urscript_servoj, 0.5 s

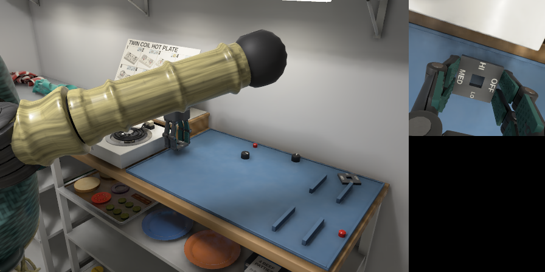R joints 109 37 64 112 -81 -71 -20, 673 -89 914, 0 0 -100, 100 0 0, 56. Torso joints 616. Base. Camera -146 -884 1444, 71 58 -41, 63 -77 0
servoj([1.9091, 0.6444, 1.1154, 1.9625, -1.4054, -1.2424, -0.3450])
rq_move(129)
set_torso([0.616])
set_base([0.000, 0.000, 0.0000])

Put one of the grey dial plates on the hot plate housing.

servoj([1.9733, 0.5441, 1.1977, 1.9359, -1.2956, -1.3092, -0.2831])
rq_move(151)
set_torso([0.614])
set_base([0.000, 0.000, 0.0001])
